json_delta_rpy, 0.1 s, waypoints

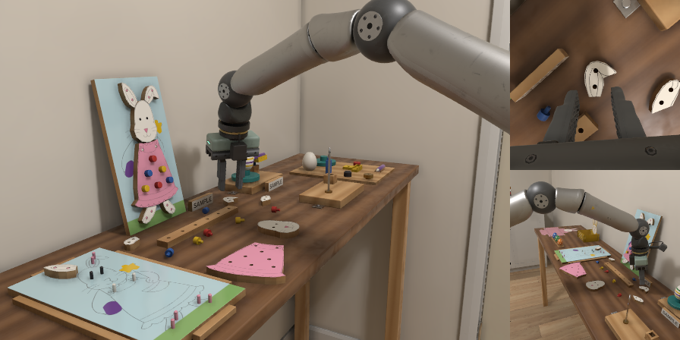R 736 -222 854, 17 -12 -98, -58 -81 0, 32. Camera 160 632 1129, 50 -84 -23, -86 -51 -1

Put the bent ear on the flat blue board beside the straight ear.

{"arm": {"position": {"x": 2.6, "y": -1.4, "z": -24.0}, "rotation": {"roll": -0.1, "pitch": 0.0, "yaw": 0.1}}}
